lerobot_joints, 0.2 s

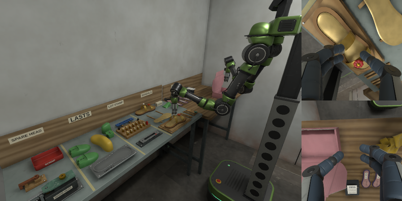R joints 28 15 124 -35 -110 -143, 427 -477 1072, 0 0 -100, -7 100 0, 32, tips 0 -25 145, 12 24 147, -12 24 147. L joints 23 13 100 36 -94 121, 546 350 936, 0 1 -100, 72 -70 -1, 31, tips 0 25 146, 12 -23 145, -12 -23 145. Torso joints 675. Base. Camera -136 1294 1504, 66 -65 -37, -71 -71 -2
{"right_j1.pos": 28.4, "right_j2.pos": 14.9, "right_j3.pos": 123.7, "right_j4.pos": -35.1, "right_j5.pos": -110.2, "right_j6.pos": -143.3, "right_grip.pos": 25, "right_thumb_x.pos": 0.0, "right_thumb_y.pos": -25.0, "right_thumb_z.pos": 145.4, "right_index_x.pos": 11.5, "right_index_y.pos": 23.9, "right_index_z.pos": 146.7, "right_middle_x.pos": -11.5, "right_middle_y.pos": 24.4, "right_middle_z.pos": 147.0, "left_j1.pos": 23.2, "left_j2.pos": 13.1, "left_j3.pos": 99.9, "left_j4.pos": 36.2, "left_j5.pos": -94.1, "left_j6.pos": 121.2, "left_grip.pos": 25, "left_thumb_x.pos": 0.0, "left_thumb_y.pos": 25.3, "left_thumb_z.pos": 145.7, "left_index_x.pos": 11.5, "left_index_y.pos": -22.7, "left_index_z.pos": 145.1, "left_middle_x.pos": -11.5, "left_middle_y.pos": -23.5, "left_middle_z.pos": 144.9, "t1.pos": 674.8, "forward.pos": 0.0, "left.pos": 0.0, "turn_left.pos": 0.0}

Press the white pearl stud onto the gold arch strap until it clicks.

{"right_j1.pos": 28.0, "right_j2.pos": 15.2, "right_j3.pos": 123.3, "right_j4.pos": -35.5, "right_j5.pos": -110.3, "right_j6.pos": -143.2, "right_grip.pos": 25, "right_thumb_x.pos": 0.0, "right_thumb_y.pos": -25.1, "right_thumb_z.pos": 145.3, "right_index_x.pos": 11.5, "right_index_y.pos": 23.8, "right_index_z.pos": 146.4, "right_middle_x.pos": -11.5, "right_middle_y.pos": 24.1, "right_middle_z.pos": 146.9, "left_j1.pos": 23.4, "left_j2.pos": 12.7, "left_j3.pos": 97.6, "left_j4.pos": 36.7, "left_j5.pos": -92.2, "left_j6.pos": 119.8, "left_grip.pos": 26, "left_thumb_x.pos": 0.0, "left_thumb_y.pos": 25.4, "left_thumb_z.pos": 145.7, "left_index_x.pos": 11.5, "left_index_y.pos": -25.3, "left_index_z.pos": 146.9, "left_middle_x.pos": -11.5, "left_middle_y.pos": -24.7, "left_middle_z.pos": 146.4, "t1.pos": 673.7, "forward.pos": 0.0, "left.pos": 0.0, "turn_left.pos": 0.0}
